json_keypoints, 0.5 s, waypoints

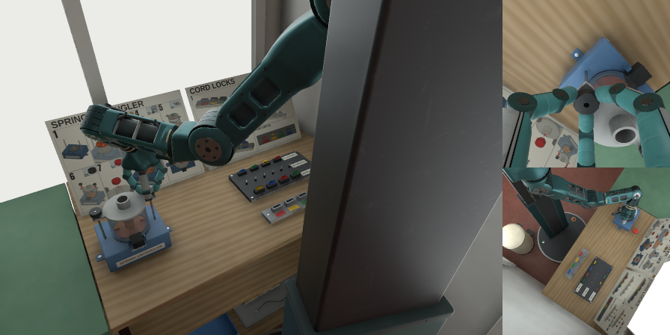R 351 356 165, 0 1 -100, -54 84 1, 24, tips 0 -20 152, 18 10 152, -17 10 152. Base. Camera -381 247 759, 78 -18 -60, -23 -97 0
{"arm": {"points": [351.5, 354.8, 284.7, 362.9, 337.2, 164.5, 339.2, 374.1, 164.9], "thumb": [0.0, -20.0, 151.7], "index": [17.8, 10.3, 151.6], "middle": [-17.5, 10.1, 151.6]}, "base": [0.0, 0.0, 0.000]}

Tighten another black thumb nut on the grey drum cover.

{"arm": {"points": [351.1, 355.7, 285.6, 364.6, 338.5, 165.4, 336.1, 374.3, 165.8], "thumb": [0.0, -21.6, 151.9], "index": [19.2, 11.0, 151.9], "middle": [-18.7, 10.7, 151.9]}, "base": [0.2, 0.0, 0.000]}
